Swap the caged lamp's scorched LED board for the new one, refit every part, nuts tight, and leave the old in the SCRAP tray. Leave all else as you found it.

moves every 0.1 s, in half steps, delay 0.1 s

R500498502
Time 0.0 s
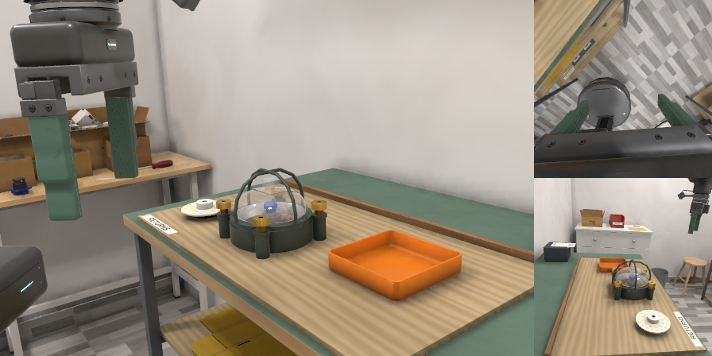C514 R464524347500600500492500400110e401420398

R502500511500506500500
R509502526500518500500
R521504553500534500500
R532506581500552500500
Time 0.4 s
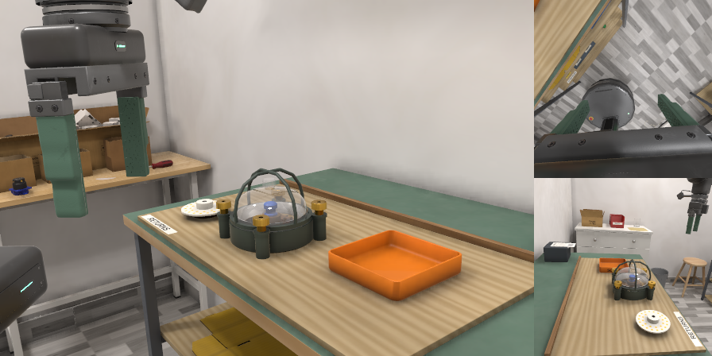C514 R466525353500600500478500402110e401420400

R539508597500564500500
R542508603500570500500
R542510605500572498500
R544510606500572498500
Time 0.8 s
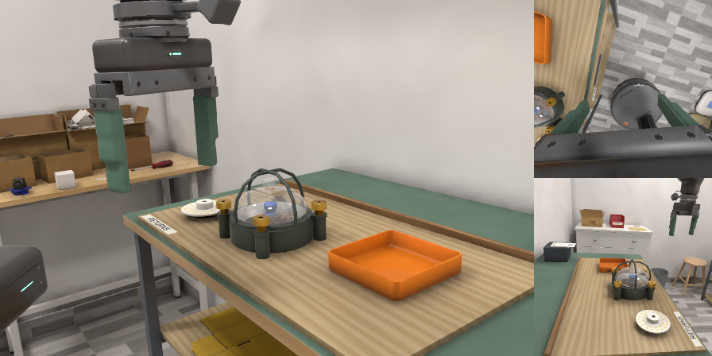C514 R475527375500600499433499425110e403420406

R544510606500572500500
R544510606502572500500
R544510606502570498500
R544510606500570498500
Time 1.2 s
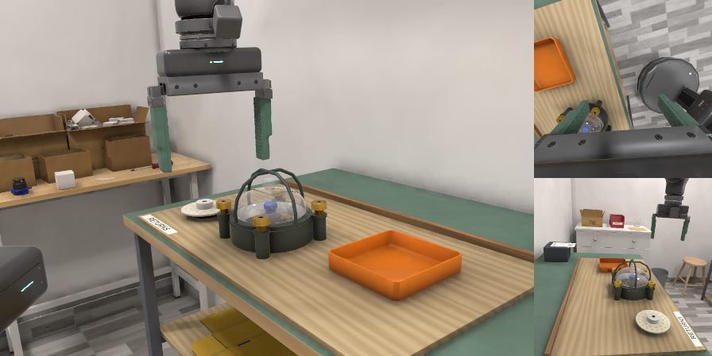C514 R485529398500600500404499470110e408422413

R541508599500568498500
R536508590502562498500
R526506566502546498500
R515502539502528500500
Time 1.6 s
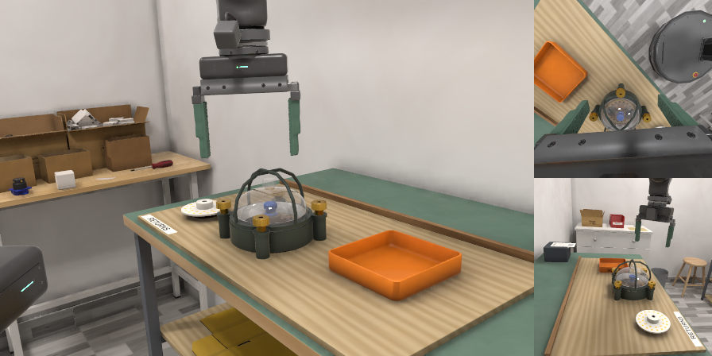C514 R493531415500600500401500511110e413424418

R507500520500514500500
hold
hold
hold
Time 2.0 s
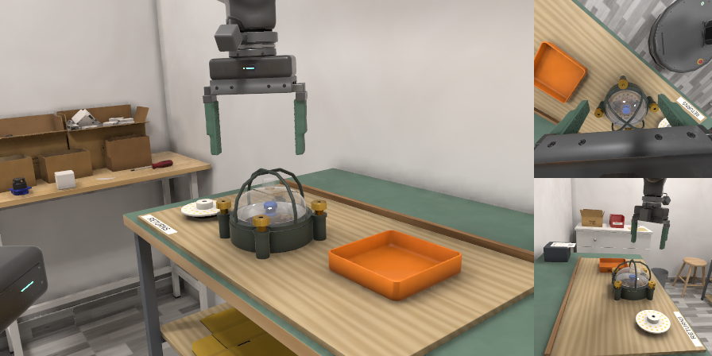C514 R494531419500600499402500521110e415425421

hold
hold
R496498497
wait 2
R498498500500506500500
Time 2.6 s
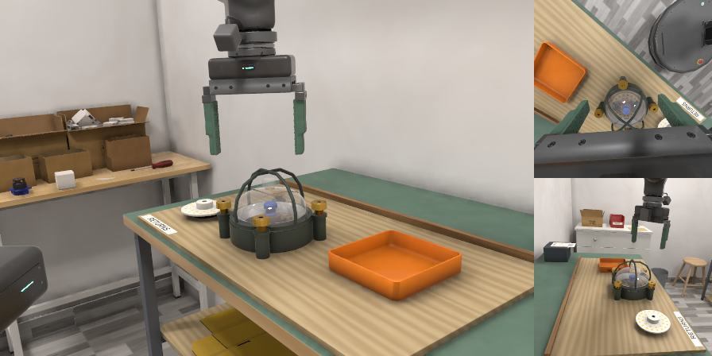C514 R494531419500600500402500520110e415425420

R498494500502536500500
R498492502502568500460
R498498502500582500460
R498510502498578500460
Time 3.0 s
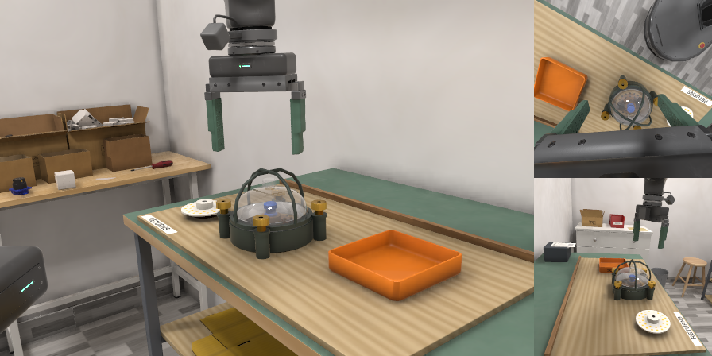C514 R494530419500600500415499553110e415424420

R498532502500548500500
R498552502500516498460
R498562500500502498460
R498562500
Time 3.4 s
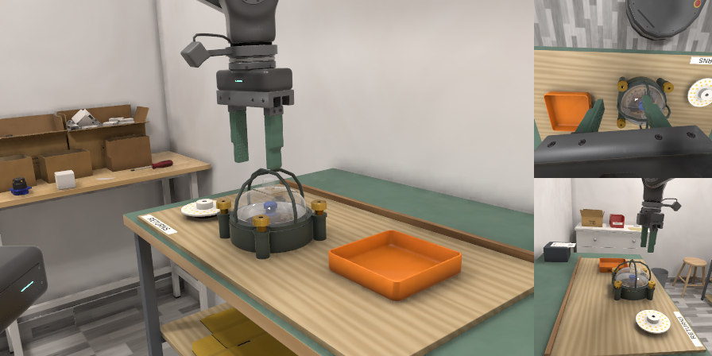C514 R494539420500600500434500575042e419427421

R498554500
R498544500
R498524500
hold
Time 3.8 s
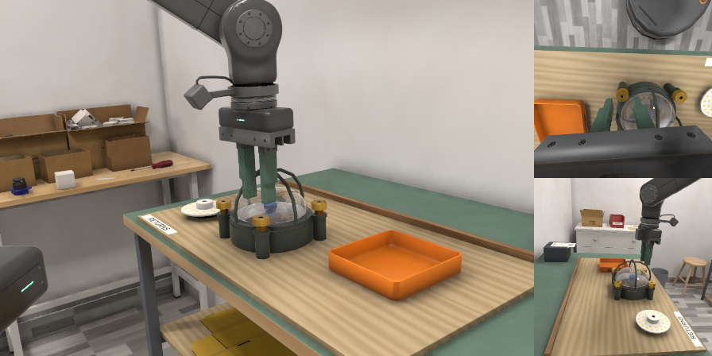C514 R494550420500600500434500575031e425430422

hold
hold
R498510500
R498522500
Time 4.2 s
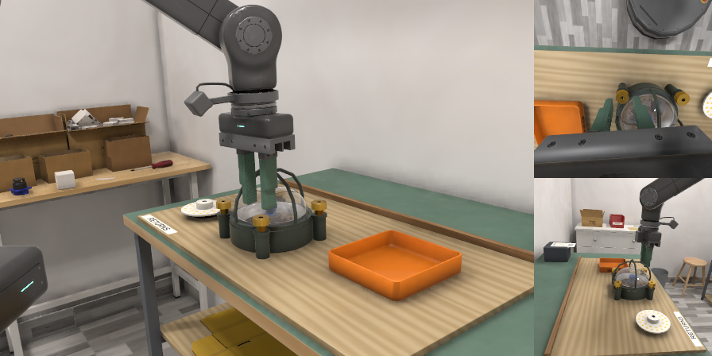C514 R494550420500600500434500575031e425430423

R500524500
R498520500
R498512498
hold
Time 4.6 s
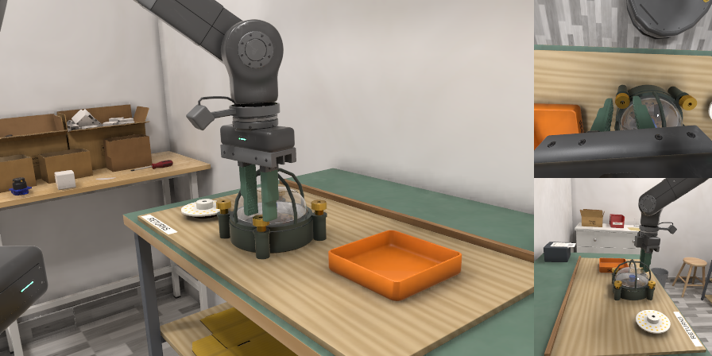C514 R494556420500600500434500575031e428432423

R498498500
R498498500500500500469
hold
hold
hold
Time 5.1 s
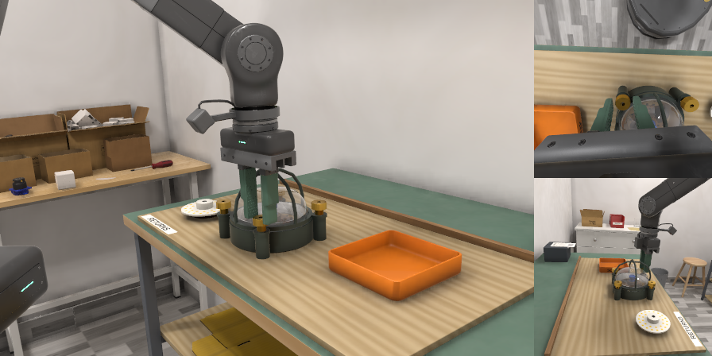C514 R494556419500600500434500575031e428432423

hold
hold
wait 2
R498498500500452500500
R498498500500402500500
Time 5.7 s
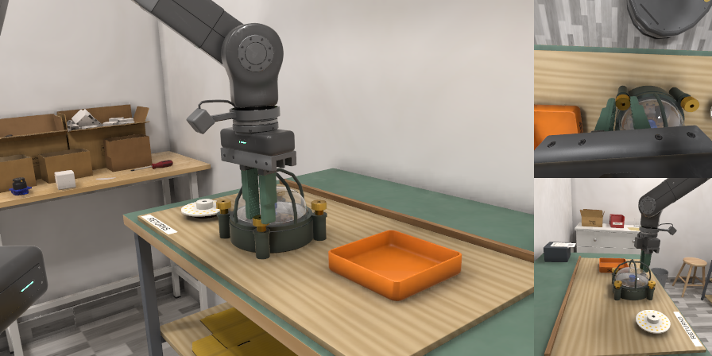C514 R494556419500600500424500565023e428432423

R498498500500384500500
R498498500500384500500
R498498502500384500500
R498498502500384500500
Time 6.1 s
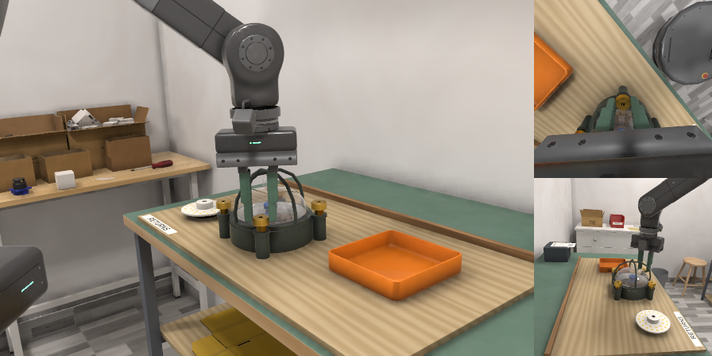C514 R494556419500600500401500483023e428432423

R498498502500382500500
R498498500500382500500
R498498500500384500500
R496498499500384500500
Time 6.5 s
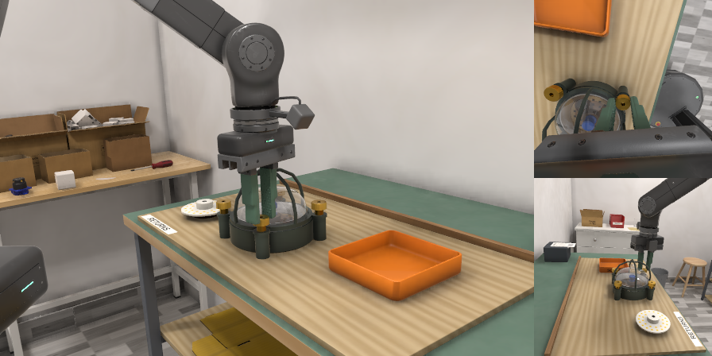C514 R494556419500600500441500419023e428432423

R496498499500382500500
R496498499500382500500
R496498499500382500500
R496498499500382500500
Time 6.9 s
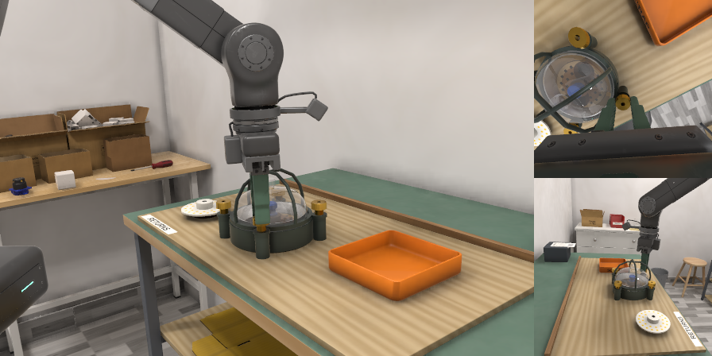C514 R494556419500600500536500407023e428432423

R496498499500384502500
R496498499500384502500
R496498499500382500500
R496498499500382500500
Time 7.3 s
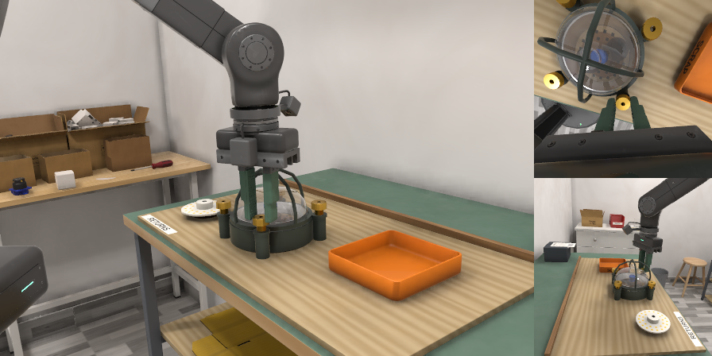C514 R494556420500600500591500458023e428432423

R496498499500384500500
R496498499500392500510
R498498500500432500508
R498498500500476500500
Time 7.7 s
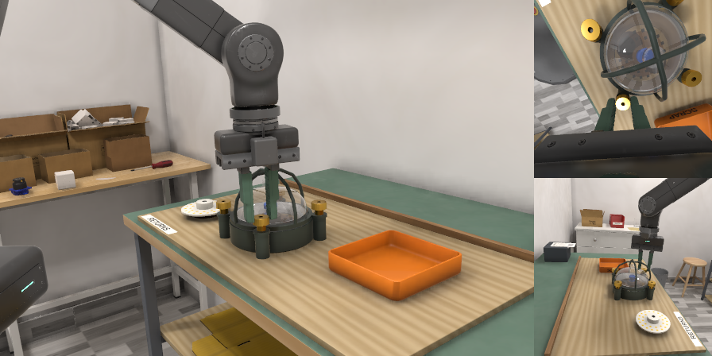C514 R494556420500600500593500537023e428432423

hold
hold
hold
hold
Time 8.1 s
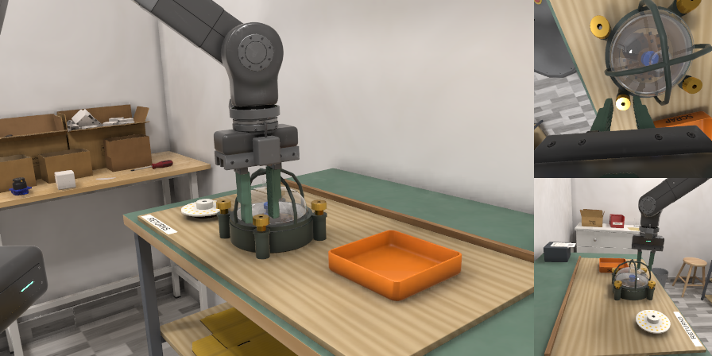C514 R494556420500600500591500541031e428432423

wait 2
R498492500500548500500
R498484500500598500500
R498482498500616500500
R498488498500616500500
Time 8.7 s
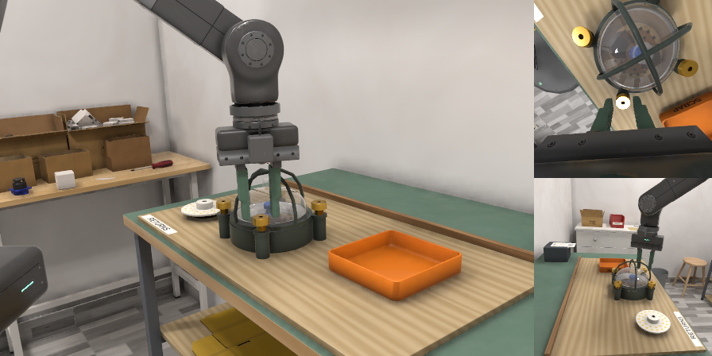C514 R494554420500600500600500506031e427431423

R498494500500616500500
R498498500500616500500
R496498499500616500500
R496498499500618500500
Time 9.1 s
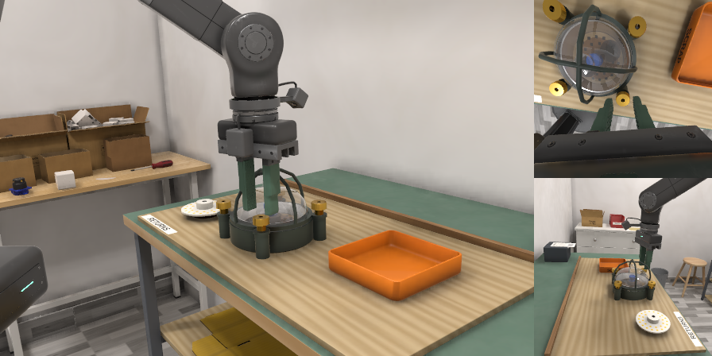C514 R494553419500600500560500420031e426431423

R498498500500618500500
R498500500500616500500
R498500500500616500500
R498498500500616500500
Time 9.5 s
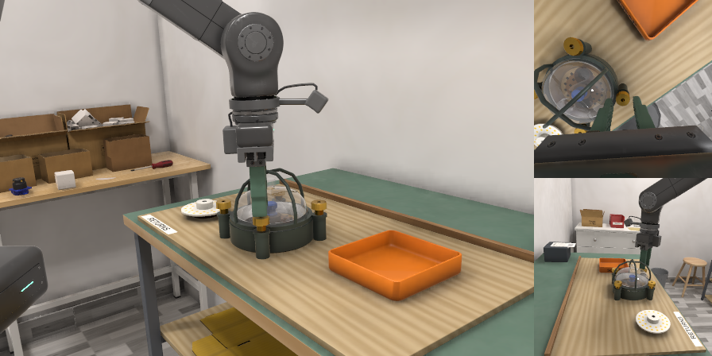C514 R494553419500600500476500403031e427431423

R498498500500618500500
R498498500500618500500
R498500500500616498500
R498500500500616498500
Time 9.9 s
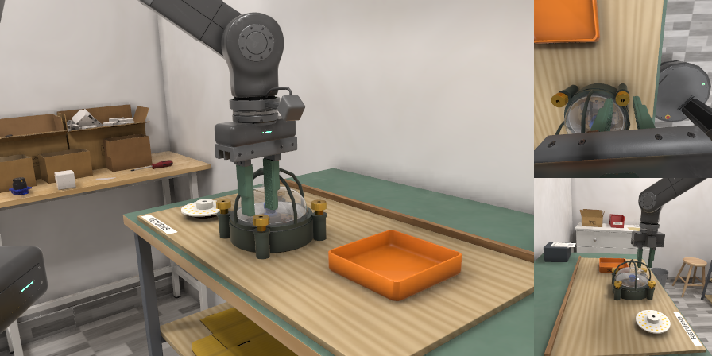C514 R494553419500600500410500457031e427431423

R498502500500616500500
R498506500500616500500
R498512500500618500500
R498514500500610500469
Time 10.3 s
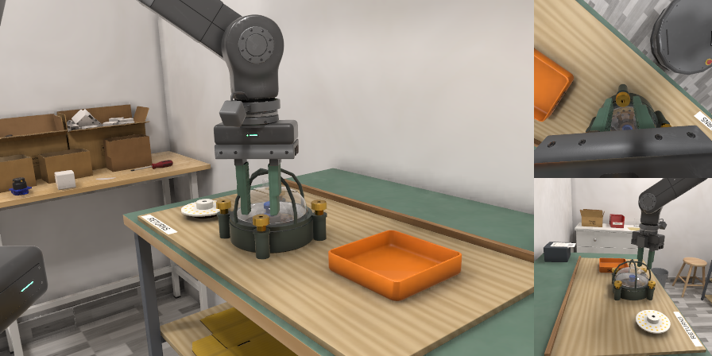C514 R494554419500600500409500542031e428431423

R498508500500568500500
hold
hold
R498498500500500498500
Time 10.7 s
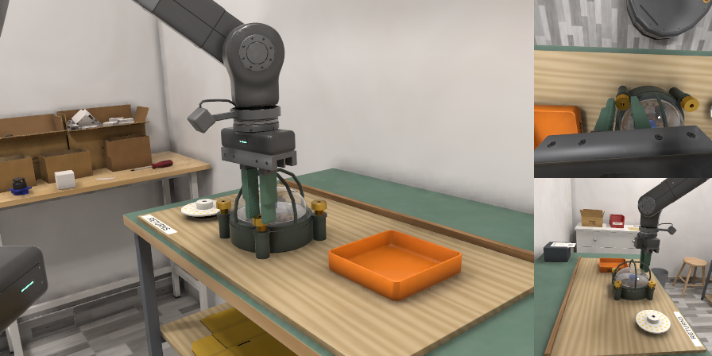C514 R494556419500600500434500575023e428432423

hold
R498498500500492500500
R498498500500450500500
R498498500500408500500
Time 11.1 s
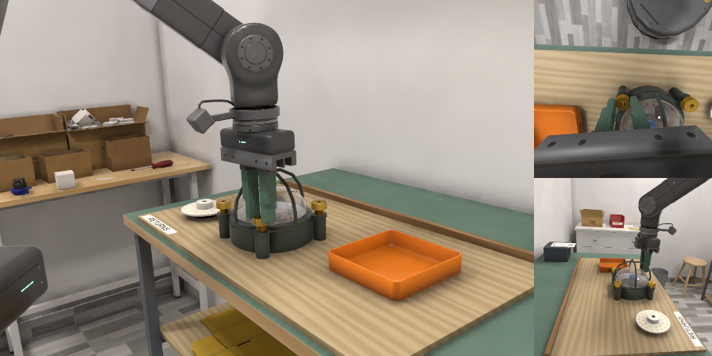C514 R494556419500600500429500570023e428432423

R498498500500388500500
R498498500500384500500
R498498500500382500500
R498498500500382500500
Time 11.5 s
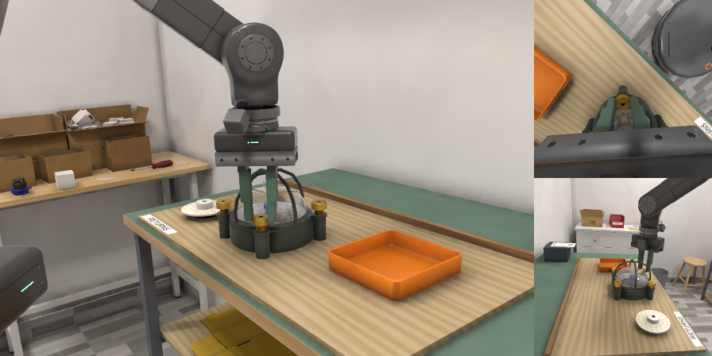C514 R494556419500600500400500494023e428432423

R498498500500384500500
R498498500500384500500
R498498500500382500500
R498498500500382500500
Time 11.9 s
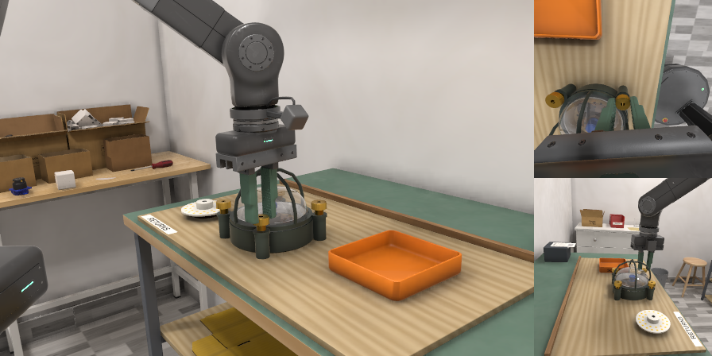C514 R494556419500600500433500426023e428432423

R498498500500384500500
R498498500500384500500
R498498500500382500500
R498498500500382500500
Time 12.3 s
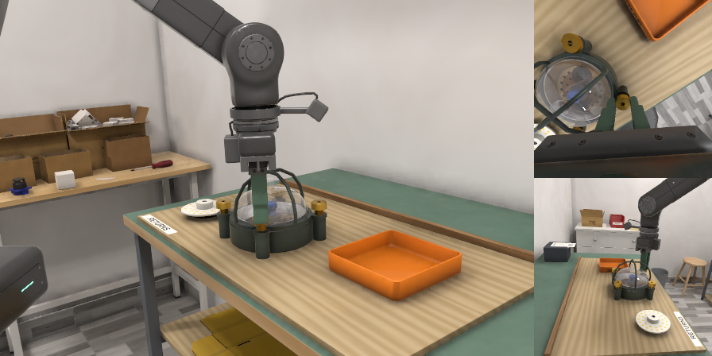C514 R494556419500600500514500401023e428432423

R496498499500384500500
R496498499500384500500
R496498499500382500500
R496498499500382500500
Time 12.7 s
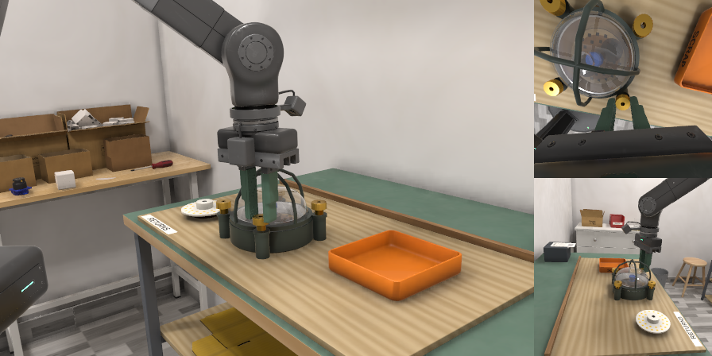C514 R494556419500600500591500458023e428432423

R498498500500384500500
R498498500500392500510
R498498500500432500508
R498498498500476500500
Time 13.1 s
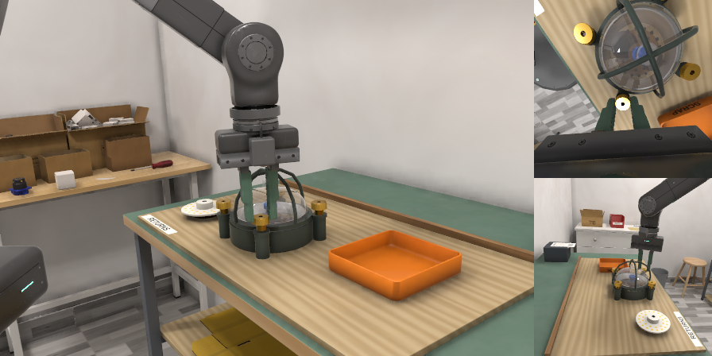C514 R494555420500600500595500531023e428432423

hold
R498498500
hold
hold
hold
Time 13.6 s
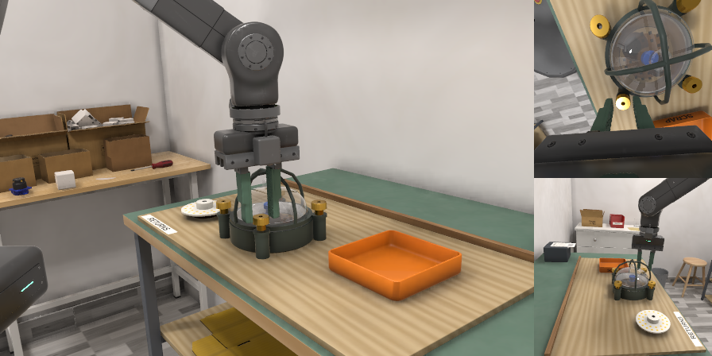C514 R494555419500600500591500541031e428432423

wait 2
R498492500500548500500
R498484500500598500500
R498482500500616500500
R498488500500616500500
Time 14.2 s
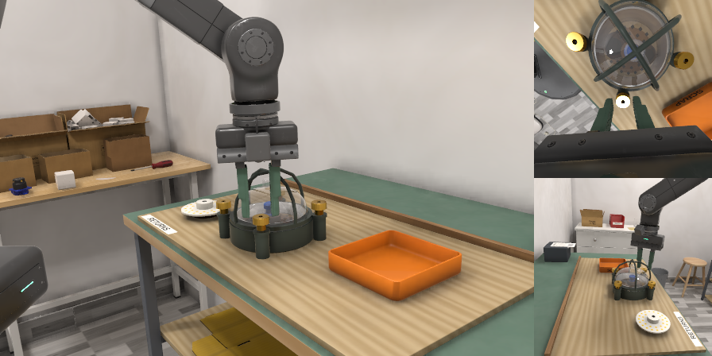C514 R494553419500600500599500484031e427431423

R498494500500616500500
R498498500500616500500
R496498499500616500500
R496500499500618500500
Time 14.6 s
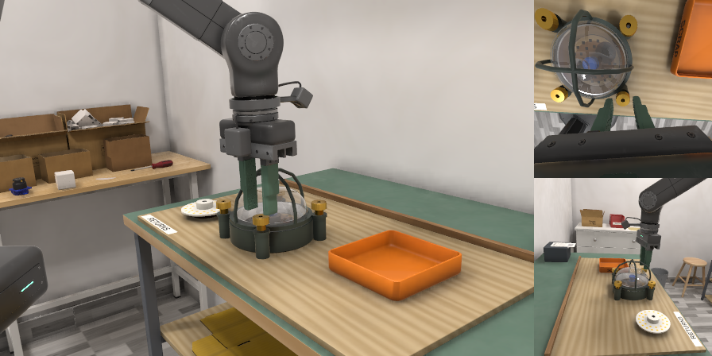C514 R494552419500600500551500414031e426431423

R498500500500618500500
R498498500500616500500
R498498500500616500500
R498498500500616500500
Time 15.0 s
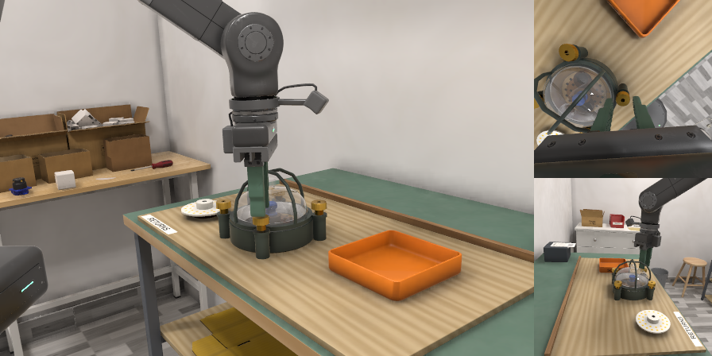C514 R494552419500600500466500406031e426431423

R498498500500616500500
R498498500500618500500
R498500500500618498500
R498500498500616498500
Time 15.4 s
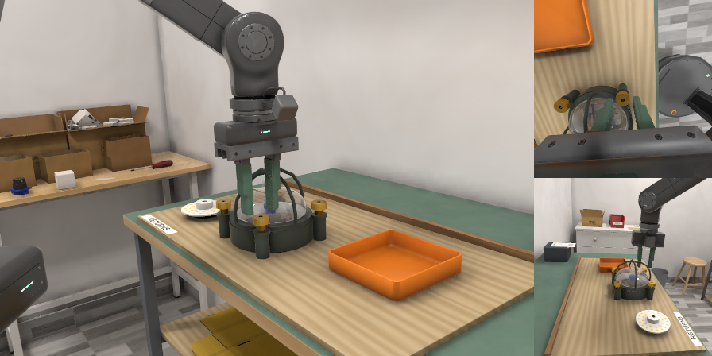C514 R494553419500600500406500467031e426431423

R498502500500616500500
R498506500500618500500
R498512500500616500500
R498514500500608500469
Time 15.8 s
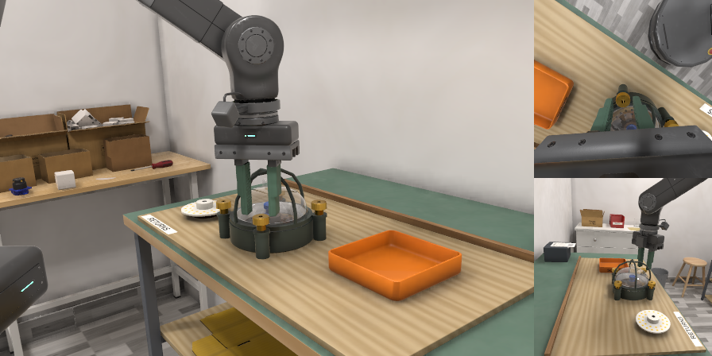C514 R494554419500600500409500542031e427431423

R498508500500568500500
R498502500500524498500
hold
R498498500500500500500
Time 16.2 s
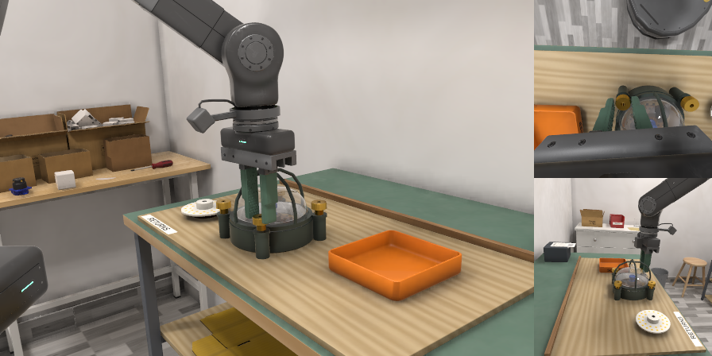C514 R494556419500600500434500575024e428432423

hold
R498498500500492500500
R498498500500450500500
R498498500500406500500
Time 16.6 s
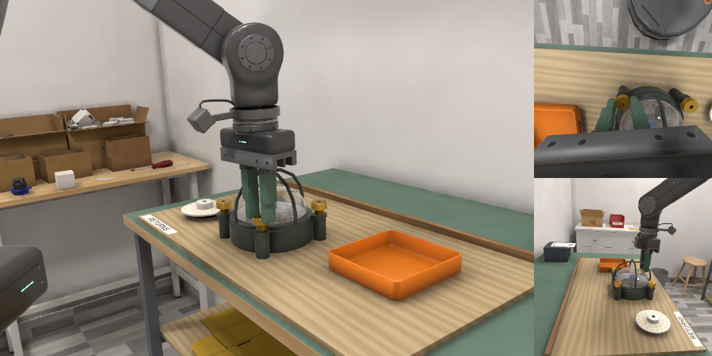C514 R494556419500600500423500564023e428432423

R498498500500388500500
R498498500500384500500
R498498500500384500500
R498498500500384500500
